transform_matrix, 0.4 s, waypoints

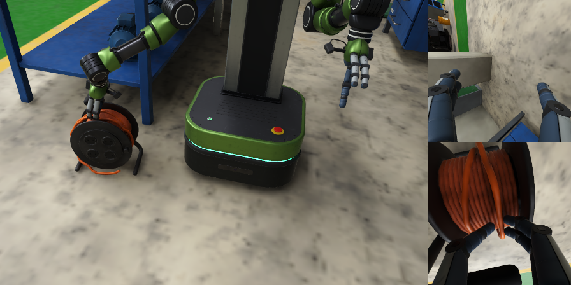R 266 -556 262, 12 -19 -97, 99 12 10, 14, tips 0 -16 145, 12 15 146, -12 15 146. L 429 280 604, 77 0 -64, -64 0 -77, 126, tips 0 75 145, 12 -74 147, -12 -74 147. Camera 1296 75 1042, -78 -13 -61, -21 98 7
right matrix: -0.095 0.988 0.120 0.266 0.975 0.117 -0.188 -0.556 -0.200 0.099 -0.975 0.262; gripper: 0.014; thumb: 0.000 -0.016 0.145; index: 0.012 0.015 0.146; middle: -0.012 0.015 0.146
left matrix: 0.001 -0.642 0.766 0.429 -1.000 -0.001 0.000 0.280 0.001 -0.766 -0.642 0.604; gripper: 0.126; thumb: 0.000 0.075 0.145; index: 0.012 -0.074 0.147; middle: -0.012 -0.074 0.147

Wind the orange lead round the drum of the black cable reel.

right matrix: -0.095 0.988 0.120 0.268 0.975 0.117 -0.188 -0.559 -0.200 0.099 -0.975 0.246; thumb: 0.000 -0.016 0.146
